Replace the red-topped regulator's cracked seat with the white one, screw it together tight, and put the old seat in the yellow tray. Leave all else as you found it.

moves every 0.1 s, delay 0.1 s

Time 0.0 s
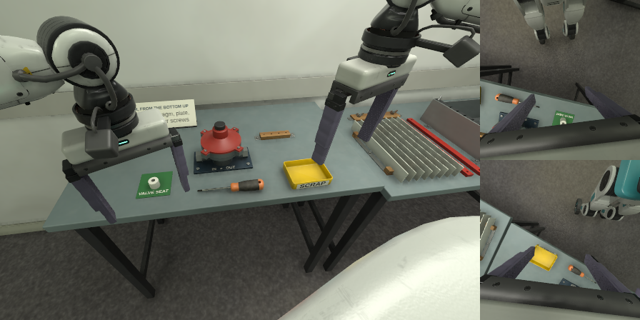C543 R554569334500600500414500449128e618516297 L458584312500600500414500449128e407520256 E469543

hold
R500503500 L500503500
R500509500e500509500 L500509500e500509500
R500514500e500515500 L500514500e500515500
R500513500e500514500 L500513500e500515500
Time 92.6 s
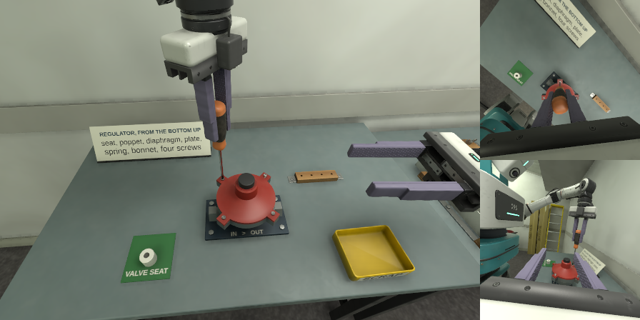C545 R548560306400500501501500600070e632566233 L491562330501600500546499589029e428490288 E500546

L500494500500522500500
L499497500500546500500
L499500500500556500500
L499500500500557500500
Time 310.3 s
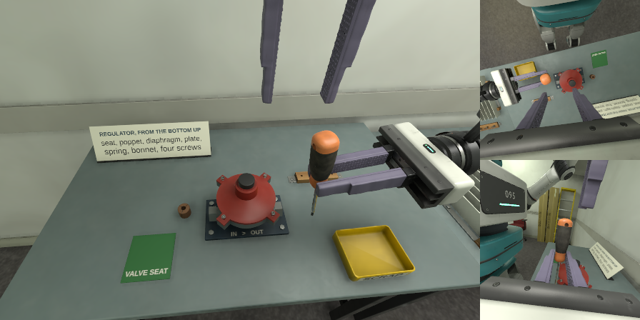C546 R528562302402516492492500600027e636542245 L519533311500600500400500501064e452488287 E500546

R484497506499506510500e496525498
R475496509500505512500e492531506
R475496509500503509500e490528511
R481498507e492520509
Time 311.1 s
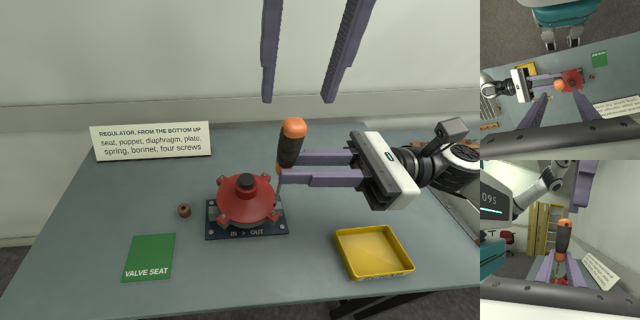C545 R516560307400500500500500600027e631560248 L519533311500600500400500501064e451489287 E500546

R499500500
hold
hold
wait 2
L499503493
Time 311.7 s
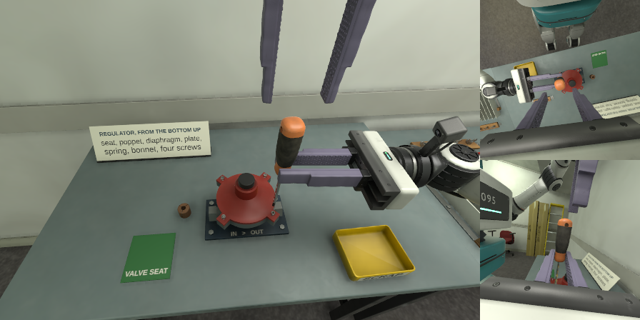C545 R516560307400500500500500600027e630561248 L519533311500600500400500501064e451488287 E500546

L498508487
L499518489
L500528494
L500535499
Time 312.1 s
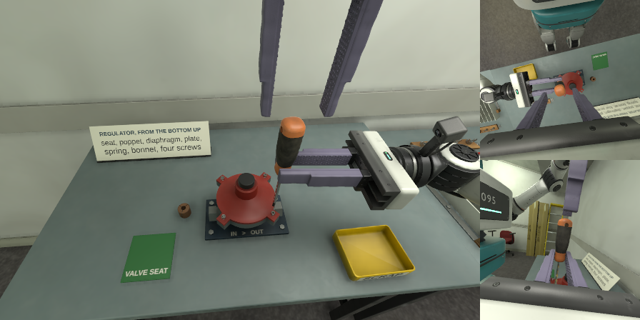C545 R516560307400500500500500600027e630561248 L518537307500600500400500501064e448489288 E500546

L500536500
L500529500
L500519500500500500460
L500509500500500500460
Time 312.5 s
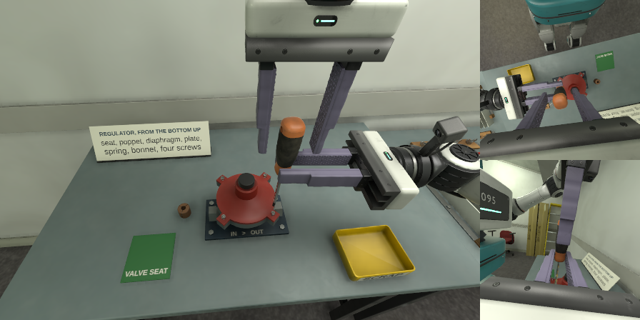C546 R516560307400500500500500600027e630561248 L518551307500600500400500501064e445495292 E500546

L500504500500500500460
hold
L500500500500500500460
L500499500500500500469
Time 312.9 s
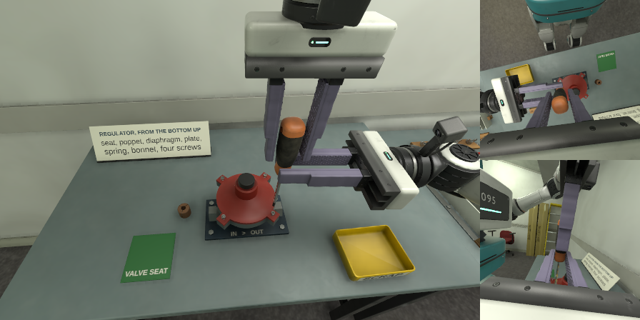C545 R516560307400500500500500600027e630561248 L518554307500600500400500501031e445496293 E500546

hold
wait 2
R500501500500500500540
R502501500500500500540e499504497
R511500500500500500540e501505491
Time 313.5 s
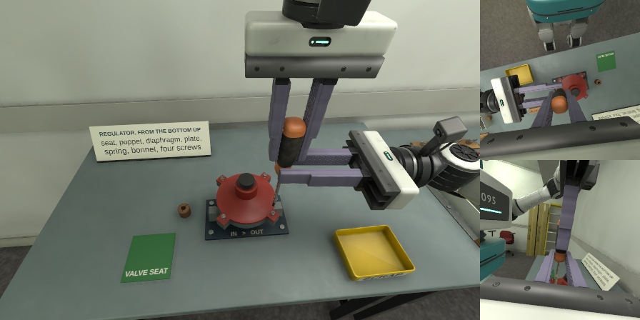C546 R516560307400500500500500600028e630561248 L518554307500600500400500501029e445496292 E500546

R523500500500500500532e505500485
R537500500e507497479
R547500500e507497476 L500500500500496500500
R549500499e505499477 L500503500500476500500e499492495
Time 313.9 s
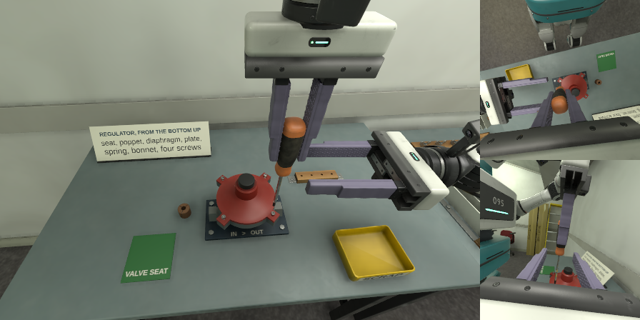C546 R528560307400500501501500600071e632562242 L518554307500600500400500500029e445496292 E500546

R546500499e502503481 L500506500500454500500
R534500499e499507488 L499507500500445500500
R522500500e498509492 L499507500500444500500
R512500500e497509497 L499505501500443500500
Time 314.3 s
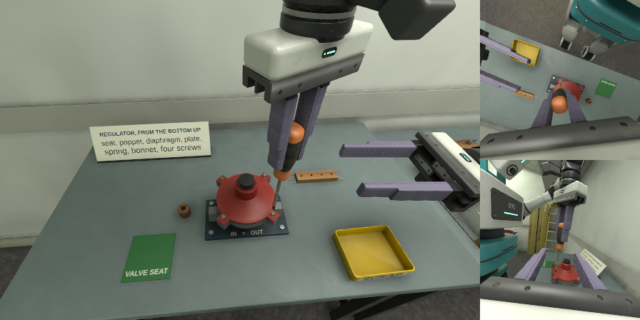C545 R546561306400500501501500600071e633562234 L518557307500600500422500437029e445492290 E500546

R505500500e497508499 L500504500500443500500
R502500500e497508499 L500504500500443500500
Re497507499 L499503500500443500500
L499501500500443500500
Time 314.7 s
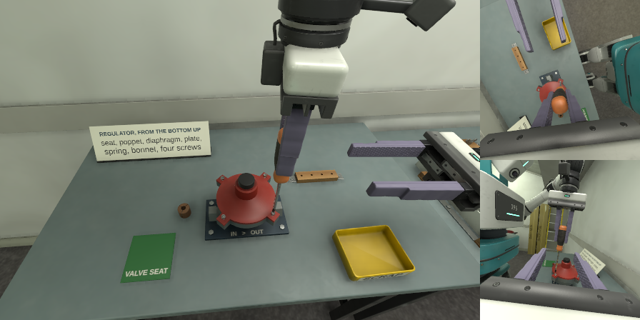C545 R548560306400500500500500600071e632566233 L518559307500600500498500400029e446486286 E500546

L499500499500443500500
L499500499500443500500
L500499499500443500500e509484482
L500499499500443500500
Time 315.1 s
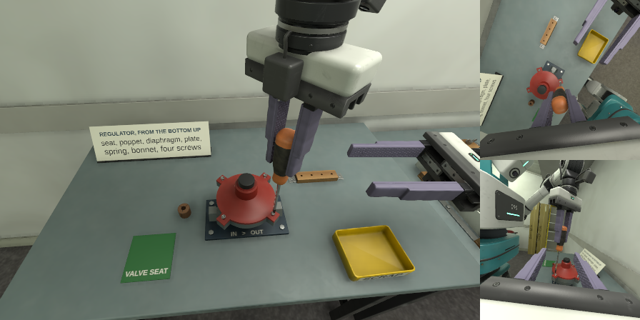C546 R548561306400500500500500600071e631567233 L518559307500600499575500434029e448480280 E500546

L500499500500443501500
L500500500500443501500
L500499500501443500500
L500500499500443500500e505493490
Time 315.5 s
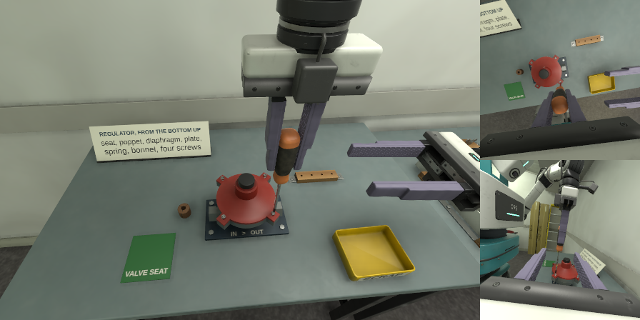C546 R548560306400500500500500600071e631567233 L518559307500600500599500515029e453474273 E500546

L500500499500443500500e502498498
L500500500500443500500e499501502
L500500499500447500500e500501500
L500500499500467500500
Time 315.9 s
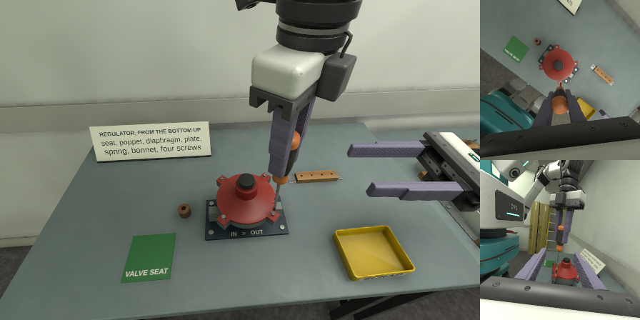C546 R548561306400500500500500600071e631567233 L518559306500600500553500585029e454473270 E500546

hold
hold
L500499500
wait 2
L501500500
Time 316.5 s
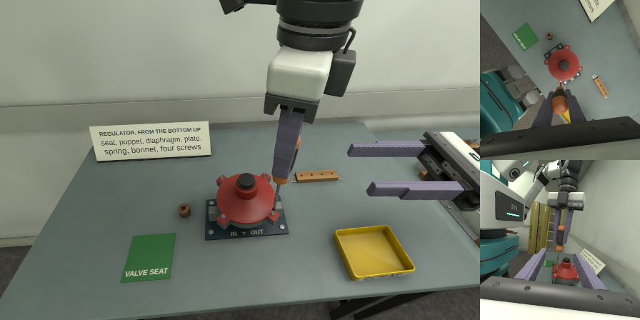C545 R548560306400500500500500600071e631567233 L518559306500600500536500593029e455472269 E500546

L501502499
L501505499
L500508500
hold
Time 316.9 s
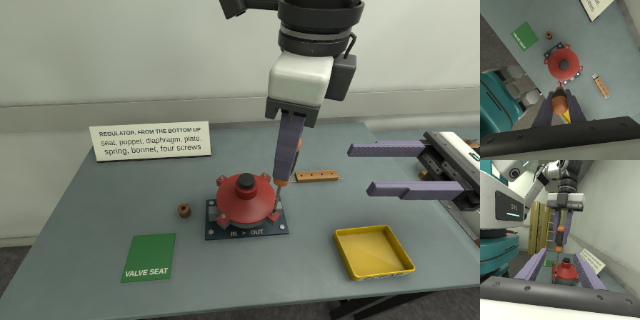C545 R548560306400500500500500600071e631567233 L518560306500600500536500593029e455473269 E500546

L500503500
hold
hold
L500502500499524500500
L499502501499548500500
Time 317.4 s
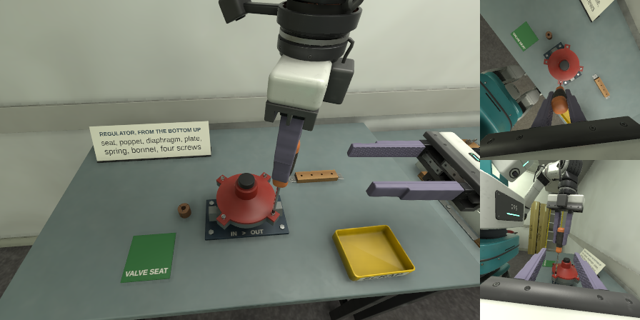C545 R548560306400500500500500600071e631567233 L518561306500600500549500587029e454474271 E500546

R500500501 L498502501499557500500
L498502501500559499500
L499502501500559500500
L499502502500559500500
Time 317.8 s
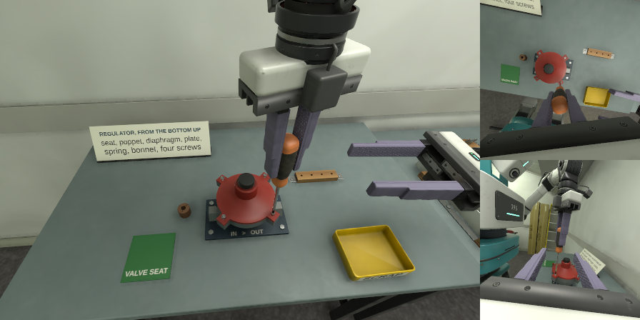C545 R548560307400500500500500600071e631567233 L517561306500600500596500529029e450478278 E500546

L499502502499559500500e492515516
L499502502499558500500
L500502501500558500500
L500502501500559500500
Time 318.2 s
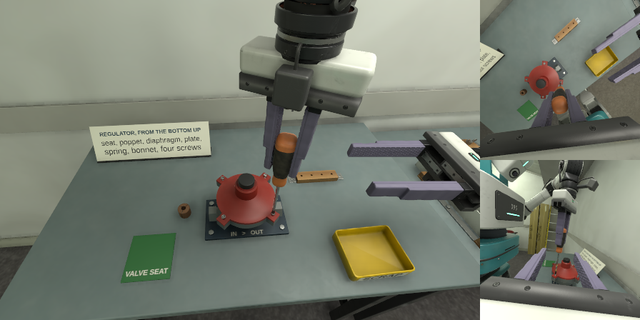C545 R548561307400500500500500600071e631567233 L517561307500600500583500445029e446485285 E500546

L500502501500559500500
L501502501500559500500e497515511
L501502501500559500500
L501502501500558500500
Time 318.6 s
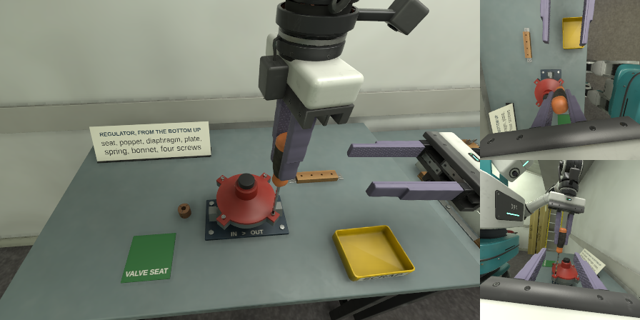C545 R548561307400500500500500600071e631567233 L518561307500600501499501400029e445494291 E500546

L501502501500558500500
L501502501500559500500e499514507
L501502500500559500500
L501502500500558500500
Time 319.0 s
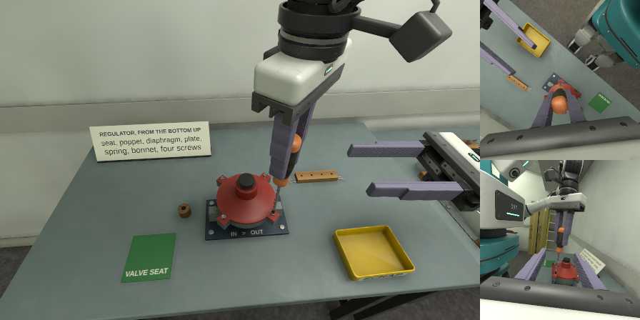C545 R548560307400500500500500600071e631567233 L518561307500600500422500437029e445500295 E500546

L501502500500558500500
L500502499500559500500
L500502499500559500500e499511505
L500502499500555500500
